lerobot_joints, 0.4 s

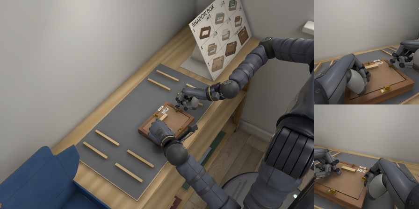R joints 56 28 -88 116 -4 -64 112, 502 58 852, 30 55 -78, 95 -6 32, 0, tips 21 44 80, 16 57 127, 6 43 74, -10 40 66, -22 39 60. L joints -2 17 3 121 48 -58 9, 502 162 849, 25 -60 -76, -94 4 -34, 0, tips 21 -44 80, 17 -47 124, 6 -44 75, -9 -41 66, -22 -38 60. Torso joints 637. Camera 92 712 1789, 41 -51 -76, -81 -59 -4
{"right_j1.pos": 55.7, "right_j2.pos": 28.2, "right_j3.pos": -87.6, "right_j4.pos": 116.4, "right_j5.pos": -3.9, "right_j6.pos": -64.1, "right_j7.pos": 112.4, "right_grip.pos": 0, "right_thumb_x.pos": 21.0, "right_thumb_y.pos": 44.2, "right_thumb_z.pos": 80.4, "right_index_x.pos": 15.7, "right_index_y.pos": 56.8, "right_index_z.pos": 126.9, "right_middle_x.pos": 6.1, "right_middle_y.pos": 43.5, "right_middle_z.pos": 74.5, "right_ring_x.pos": -9.7, "right_ring_y.pos": 39.7, "right_ring_z.pos": 66.1, "right_little_x.pos": -21.7, "right_little_y.pos": 38.9, "right_little_z.pos": 59.5, "left_j1.pos": -2.0, "left_j2.pos": 16.8, "left_j3.pos": 3.3, "left_j4.pos": 120.7, "left_j5.pos": 48.3, "left_j6.pos": -57.9, "left_j7.pos": 9.3, "left_grip.pos": 0, "left_thumb_x.pos": 21.0, "left_thumb_y.pos": -43.8, "left_thumb_z.pos": 80.4, "left_index_x.pos": 17.5, "left_index_y.pos": -47.3, "left_index_z.pos": 124.3, "left_middle_x.pos": 6.3, "left_middle_y.pos": -43.8, "left_middle_z.pos": 74.6, "left_ring_x.pos": -9.5, "left_ring_y.pos": -40.5, "left_ring_z.pos": 66.4, "left_little_x.pos": -22.2, "left_little_y.pos": -38.4, "left_little_z.pos": 59.6, "t1.pos": 637.1}

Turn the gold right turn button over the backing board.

{"right_j1.pos": 55.8, "right_j2.pos": 27.5, "right_j3.pos": -87.7, "right_j4.pos": 116.3, "right_j5.pos": -3.5, "right_j6.pos": -64.0, "right_j7.pos": 112.2, "right_grip.pos": 0, "right_thumb_x.pos": 20.9, "right_thumb_y.pos": 44.3, "right_thumb_z.pos": 80.4, "right_index_x.pos": 18.3, "right_index_y.pos": 41.0, "right_index_z.pos": 122.2, "right_middle_x.pos": 6.0, "right_middle_y.pos": 43.5, "right_middle_z.pos": 74.5, "right_ring_x.pos": -9.9, "right_ring_y.pos": 39.9, "right_ring_z.pos": 66.5, "right_little_x.pos": -21.7, "right_little_y.pos": 38.8, "right_little_z.pos": 59.5, "left_j1.pos": -2.3, "left_j2.pos": 16.6, "left_j3.pos": 2.6, "left_j4.pos": 118.6, "left_j5.pos": 47.7, "left_j6.pos": -58.0, "left_j7.pos": 8.5, "left_grip.pos": 0, "left_thumb_x.pos": 21.6, "left_thumb_y.pos": -44.8, "left_thumb_z.pos": 80.8, "left_index_x.pos": 16.5, "left_index_y.pos": -48.6, "left_index_z.pos": 124.3, "left_middle_x.pos": 6.5, "left_middle_y.pos": -43.6, "left_middle_z.pos": 74.9, "left_ring_x.pos": -9.5, "left_ring_y.pos": -40.5, "left_ring_z.pos": 66.3, "left_little_x.pos": -22.1, "left_little_y.pos": -38.5, "left_little_z.pos": 60.0, "t1.pos": 635.9}
